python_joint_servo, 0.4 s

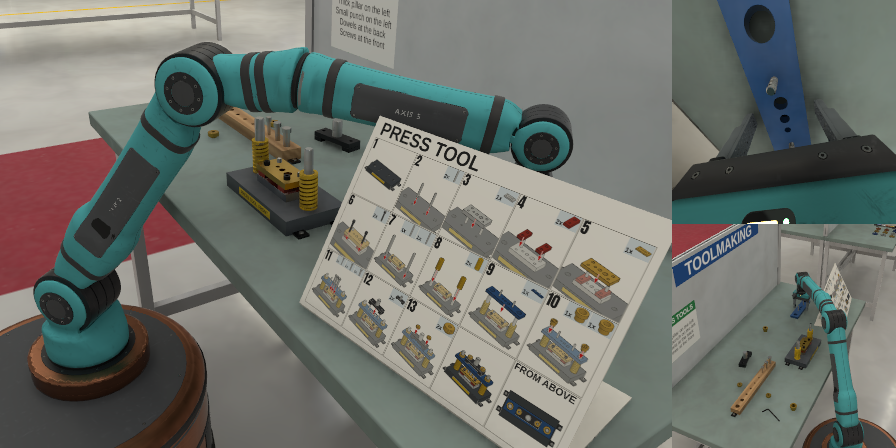R joints 74 30 67 0 83 39, 309 -852 886, 0 0 -100, 92 -39 0, 80. Base. Camera -568 -1053 1418, 74 47 -48, 54 -84 3
arm.servo_j([1.287, 0.518, 1.170, -0.002, 1.448, 0.680])
arm.gripper.move(0.080)
base.move(0.000, 0.000, 0.000)

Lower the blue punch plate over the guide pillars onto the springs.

arm.servo_j([1.288, 0.518, 1.174, 0.000, 1.442, 0.679])
